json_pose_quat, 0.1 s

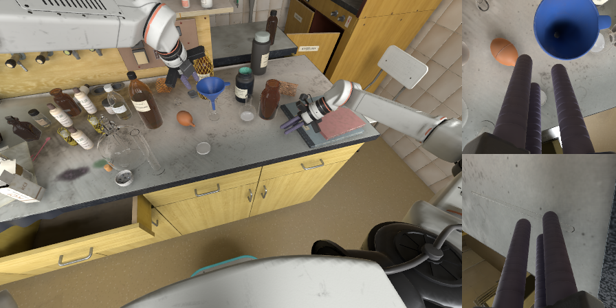R 599 -389 31, 20 62 -76, 71 -63 -33, 19. L 714 -35 250, 43 -23 -88, -6 -97 22, 28. Camera 126 -22 628, 55 -15 -82, -26 -97 0
{"right": {"position": [0.599, -0.389, 0.031], "rotation": [0.271, -0.875, -0.336, -0.221], "gripper": 0.019}, "left": {"position": [0.714, -0.035, 0.250], "rotation": [0.116, 0.969, -0.006, 0.220], "gripper": 0.028}}

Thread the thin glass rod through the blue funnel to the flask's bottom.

{"right": {"position": [0.601, -0.381, 0.020], "rotation": [0.270, -0.875, -0.336, -0.221]}, "left": {"position": [0.714, 0.007, 0.271], "rotation": [0.145, 0.954, -0.009, 0.264]}}
